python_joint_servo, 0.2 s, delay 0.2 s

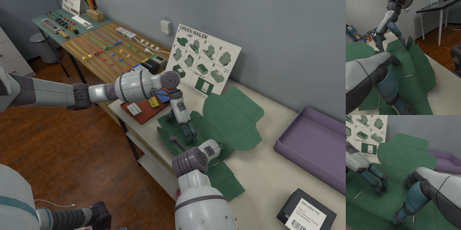R joints 53 50 -63 123 18 -63 84, 585 -85 42, 4 34 -94, 99 -10 0, 107, tips 21 -5 154, 30 121 155, 6 122 155. L joints 50 31 -37 94 77 -85 -51, 595 94 8, -19 -1 -98, 0 100 -1, 119, tips 23 32 141, 29 -143 144, 8 -152 137. Torso joints 488. Base. Camera 295 -381 778, 33 57 -75, 81 -58 -7
right.servo_j([0.930, 0.865, -1.097, 2.151, 0.307, -1.104, 1.473])
right.gripper.move(0.107)
right.move_thumb(0.021, -0.005, 0.154)
right.move_index(0.030, 0.121, 0.155)
right.move_middle(0.006, 0.122, 0.155)
left.servo_j([0.878, 0.540, -0.650, 1.640, 1.350, -1.480, -0.892])
left.gripper.move(0.119)
left.move_thumb(0.023, 0.032, 0.141)
left.move_index(0.029, -0.143, 0.144)
left.move_middle(0.008, -0.152, 0.137)
torso.move(0.488)
base.move(0.000, 0.000, 0.000)

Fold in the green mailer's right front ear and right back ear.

right.servo_j([0.958, 0.796, -1.113, 2.135, 0.295, -1.158, 1.479])
right.gripper.move(0.113)
right.move_thumb(0.021, -0.008, 0.153)
right.move_index(0.030, 0.124, 0.154)
right.move_middle(0.006, 0.124, 0.155)
left.servo_j([0.884, 0.531, -0.671, 1.620, 1.328, -1.488, -0.881])
left.move_thumb(0.022, 0.025, 0.144)
left.move_index(0.029, -0.142, 0.144)
left.move_middle(0.006, -0.148, 0.141)
torso.move(0.487)
